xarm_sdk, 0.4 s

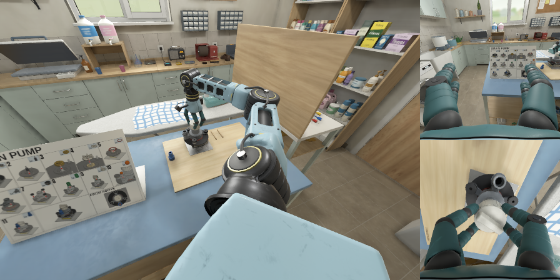R 403 -581 1004, 0 0 -100, 90 -44 0, 36, tips 19 -25 130, 19 26 131, -19 27 131, -19 -26 130. L 369 362 1201, 78 -63 -7, -63 -77 -6, 112, tips 19 66 131, 19 -66 131, -19 -66 131, -19 66 131. Base. Head -65 42. Camera 87 -76 1423, 31 -67 -67, -91 -42 0
right.set_servo_cartesian([402.8, -581.1, 1004.1, -180.0, 0.2, 64.0])
right.set_gripper_position(272)
right.move_thumb(19.1, -25.5, 130.4)
right.move_index(18.6, 26.4, 130.8)
right.move_middle(-18.6, 26.9, 130.8)
right.move_ring(-18.6, -26.0, 130.4)
left.set_servo_cartesian([369.3, 361.8, 1201.2, -138.4, -84.5, -80.6])
left.set_gripper_position(850)
left.move_thumb(18.6, 66.1, 131.0)
left.move_index(18.6, -66.1, 131.0)
left.move_middle(-18.6, -66.1, 131.0)
left.move_ring(-18.6, 66.2, 131.0)
base.move(0.0, 0.0, 0.0)
head.move(-65.4, 42.2)

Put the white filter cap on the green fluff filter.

right.set_servo_cartesian([402.4, -581.0, 1003.1, -180.0, 0.0, 41.1])
right.set_gripper_position(159)
right.move_thumb(18.7, -18.3, 128.3)
right.move_index(18.6, 12.8, 127.2)
right.move_middle(-18.6, 12.4, 126.8)
right.move_ring(-18.6, -12.7, 126.8)
left.set_servo_cartesian([369.2, 361.6, 1201.3, -137.9, -84.6, -81.2])
